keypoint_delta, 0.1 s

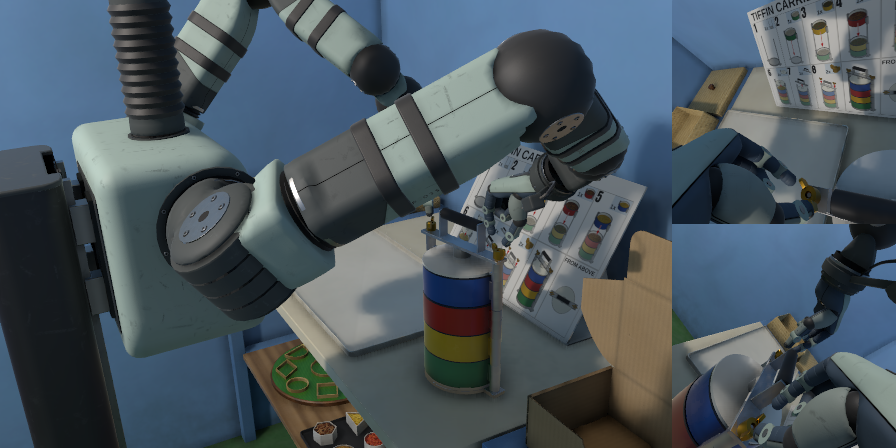R 211 381 903, -14 97 21, -51 -25 82, 9, tips 13 24 105, 13 54 105, 5 37 62, -8 34 56. L 127 381 1028, 13 97 -20, -12 -19 -97, 8, tips 12 -25 105, 13 -54 105, 6 -36 63, -8 -34 56. Base. Camera 654, -2 36 93, 100 6 0

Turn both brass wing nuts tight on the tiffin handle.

R500502499502498509497501494t500500500i500500500m500500500r500500500 L499501499509497497494501505t500500500i500501500r500500500 B500500500
